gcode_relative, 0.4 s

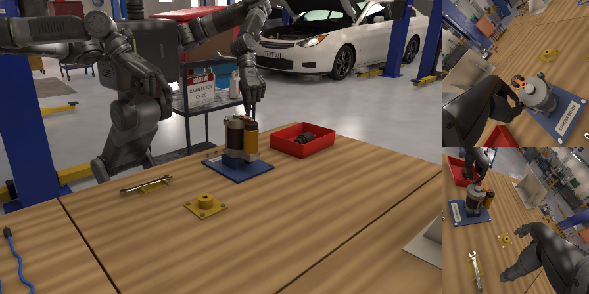R 403 -246 1082, 0 0 -100, 87 50 0, 92, tips 15 -7 124, 24 100 125, 6 100 125, -10 40 66, -22 39 59. L 469 96 1000, 1 -1 -100, -84 54 -1, 1, tips 15 -36 124, 16 -58 126, 7 -45 63, -10 -43 56, -22 -42 51. Base. Camera 1147 -740 1312, -64 66 -39, 72 69 -2

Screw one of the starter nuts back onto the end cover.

T1 G91 G1 X-0.1 Y-0.6 Z-0.1
T2 G91 G1 X0.2 Y-0.5 Z0.4 A0.2 B-0.2 C-23.0 S0.0
